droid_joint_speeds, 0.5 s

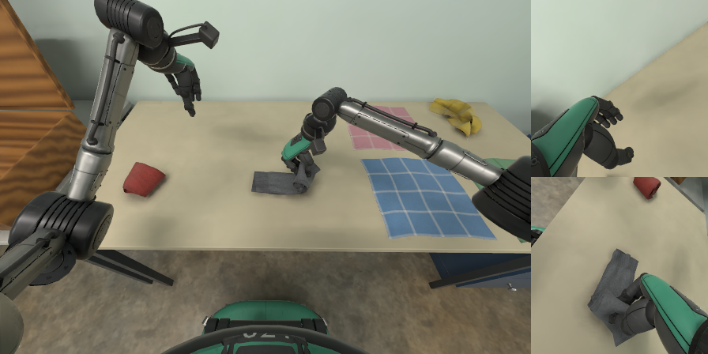R joints 70 36 -71 92 74 -79 -24, 494 -107 835, -10 -37 -92, 24 89 -38, 5, tips 16 31 125, 22 51 126, 4 51 126, -13 48 122, -28 49 110. L joints 54 21 -22 102 21 -103 27, 585 182 1005, 0 1 -100, -100 -6 0, 51, tips 15 -14 124, 21 -79 125, 4 -80 125, -12 -80 121, -27 -82 109. Torso joints 240. Base. Head 0 45. Camera 136 0 1284, 61 0 -79, 0 -100 0

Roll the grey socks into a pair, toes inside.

[0.19, -0.32, -0.18, -0.27, -0.11, -0.42, 0.04, 1.00, 0.000, 0.000, 0.000, 0.000, 0.000, 0.000, 0.000, 0.000, 0.000, 0.000, 0.000, 0.000, 0.000, 0.000, 0.000, 0.00, 0.00, 0.00, 0.00, 0.00, 0.00, 0.00, 0.47, 0.000, 0.000, 0.000, 0.000, 0.000, 0.000, 0.000, 0.000, 0.000, 0.000, 0.000, 0.000, 0.000, 0.000, 0.000, 0.000, 0.000, 0.000, 0.000, 0.00, 0.00]
